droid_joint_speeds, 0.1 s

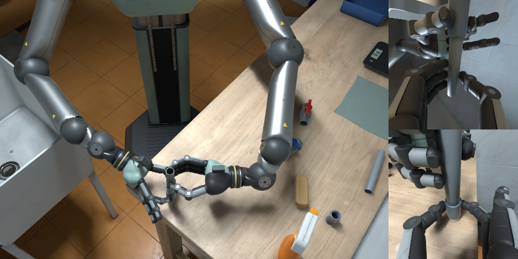R joints 37 32 -49 88 -32 -4 132, 660 1 48, 49 77 -40, 85 -52 5, 21, tips 0 -20 144, 23 84 143, 0 18 146, -23 83 143. L joints 63 25 -76 47 -35 67 -53, 662 13 133, -4 -100 1, 100 -4 0, 16, tips 0 18 145, 23 -16 147, 0 -16 147, -23 -16 146. Torso joints 777. Camera 1068 32 940, -57 5 -82, 9 100 0

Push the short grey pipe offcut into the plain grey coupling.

[0.00, 0.00, 0.00, 0.00, 0.00, 0.00, 0.00, 0.95, 0.000, 0.000, 0.000, 0.000, 0.000, 0.000, 0.000, 0.000, 0.000, 0.000, 0.000, 0.000, -0.02, -0.01, -0.02, -0.03, 0.02, 0.02, -0.01, 0.99, 0.000, 0.000, 0.000, 0.000, 0.000, 0.000, 0.000, 0.000, 0.000, 0.000, 0.000, 0.000, 0.000]
